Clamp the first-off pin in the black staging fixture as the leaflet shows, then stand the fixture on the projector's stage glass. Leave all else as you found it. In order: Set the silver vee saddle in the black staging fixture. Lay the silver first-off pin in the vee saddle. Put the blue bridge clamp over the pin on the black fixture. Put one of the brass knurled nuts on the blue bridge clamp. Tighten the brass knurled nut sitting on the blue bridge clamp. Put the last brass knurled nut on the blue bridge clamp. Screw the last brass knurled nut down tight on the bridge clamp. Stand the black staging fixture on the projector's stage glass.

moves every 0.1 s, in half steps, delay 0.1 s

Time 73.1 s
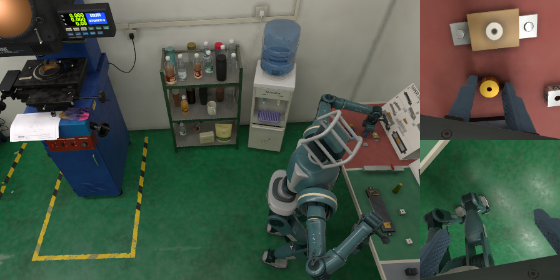C550 R658864394500600500454500411110e602840355 L749913593500600500471500404029e676853613

hold
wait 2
L498486500500500500492
L498468500500496500500
L494446499500484500500
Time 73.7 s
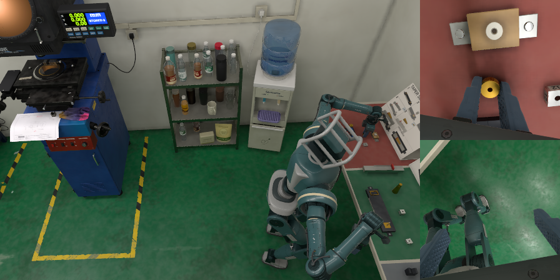C550 R658864394500600500454500411110e602840355 L749912593500600500471500404022e676853614

L487434496500472500500
L481434495500466500500
L473446494500464500500
L458464490500464500500
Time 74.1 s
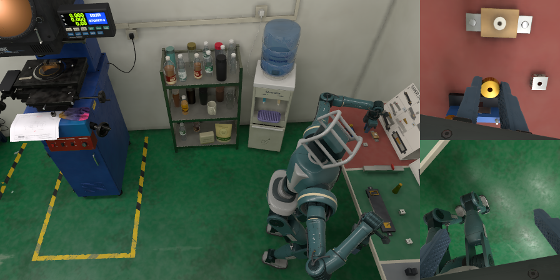C550 R658864394500600500454500411110e602840355 L747899593501600500488500401022e674850614

L446480488500464500500
L439498487500464502500e451470513
L441512486498464502500e449470509
L456524488498470500500
